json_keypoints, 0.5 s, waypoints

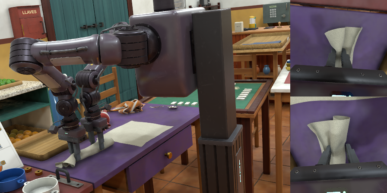R 413 5 823, 0 0 -100, -99 15 0, 37. L 435 122 823, 0 0 -100, 99 -15 0, 13. Base. Camera -419 1076 1341, 46 -85 -24, -89 -45 -11
{"right": {"points": [413.9, 5.2, 943.4, 441.8, 0.6, 823.3, 385.1, 9.0, 823.5]}, "left": {"points": [435.1, 121.9, 943.2, 451.6, 119.6, 823.3, 419.0, 124.5, 823.2]}, "base": [0.0, 0.0, 0.000]}

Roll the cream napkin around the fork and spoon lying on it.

{"right": {"points": [426.5, -8.8, 973.7, 448.1, -12.0, 853.0, 397.4, -4.1, 854.6]}, "left": {"points": [447.5, 108.8, 974.4, 459.6, 107.0, 854.1, 430.7, 111.2, 854.7]}}
